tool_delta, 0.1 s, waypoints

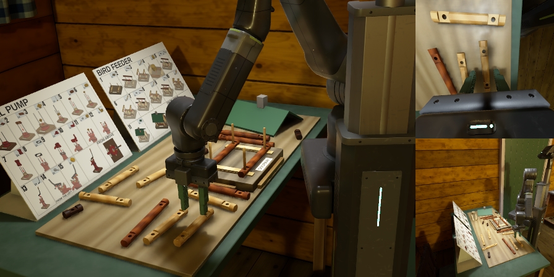R -67 598 1022, 0 100 0, 87 0 -50, 40. Base. Camera 669, -2 39 92, 100 6 0

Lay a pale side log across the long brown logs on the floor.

R500501516 B500500500
